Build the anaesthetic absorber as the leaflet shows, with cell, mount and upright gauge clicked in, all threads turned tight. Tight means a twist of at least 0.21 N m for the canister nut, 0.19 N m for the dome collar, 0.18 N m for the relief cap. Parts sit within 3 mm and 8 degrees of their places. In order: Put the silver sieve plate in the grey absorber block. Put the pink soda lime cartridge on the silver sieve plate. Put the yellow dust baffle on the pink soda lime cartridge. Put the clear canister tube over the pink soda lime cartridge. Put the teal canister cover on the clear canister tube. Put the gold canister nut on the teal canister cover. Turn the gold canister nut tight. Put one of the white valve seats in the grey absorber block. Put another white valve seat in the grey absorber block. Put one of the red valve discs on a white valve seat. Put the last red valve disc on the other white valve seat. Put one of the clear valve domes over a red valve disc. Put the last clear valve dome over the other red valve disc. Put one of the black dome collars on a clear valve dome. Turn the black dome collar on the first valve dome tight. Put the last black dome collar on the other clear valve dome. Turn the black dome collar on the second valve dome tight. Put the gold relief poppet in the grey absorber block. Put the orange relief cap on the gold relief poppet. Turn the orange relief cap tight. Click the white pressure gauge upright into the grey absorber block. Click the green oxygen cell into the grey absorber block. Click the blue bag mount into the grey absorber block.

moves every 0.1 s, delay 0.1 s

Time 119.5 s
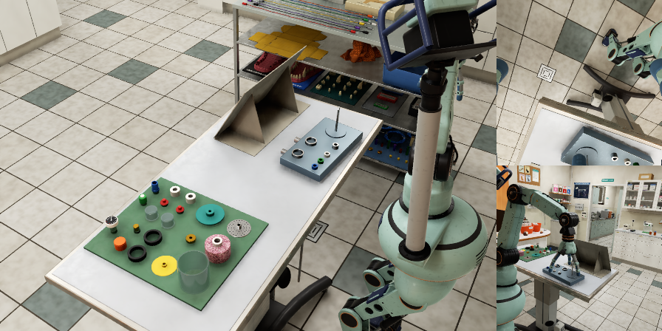C540 R677737648500600501440500420142t500418647i571541647m429541647e639651574

B504530478
B504528479
B503527480
B503525481
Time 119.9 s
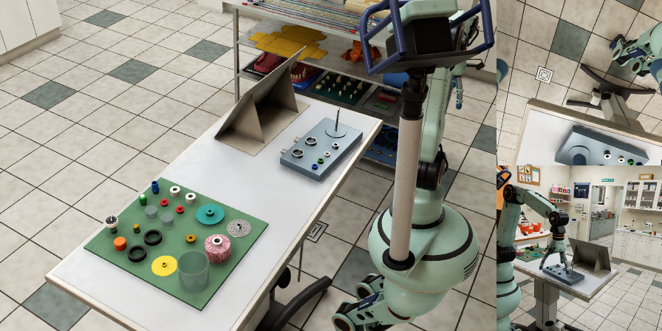C540 R674737636500600501435500424142t500418647i571541647m429541647e631651564

B503524482
B503522483
B502521484
B502520485
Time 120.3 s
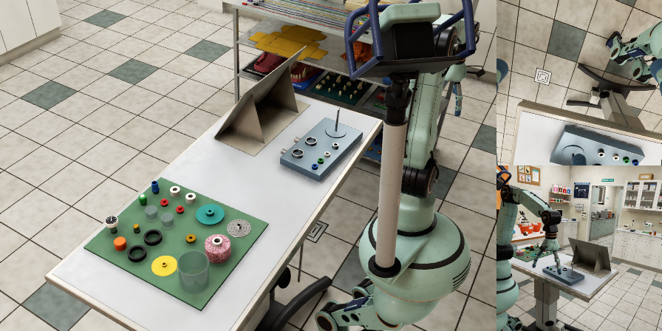C540 R671737627500600501431500428142t500418647i571541647m429541647e624651557

B502518487
B502517488
B502515489
B502513490
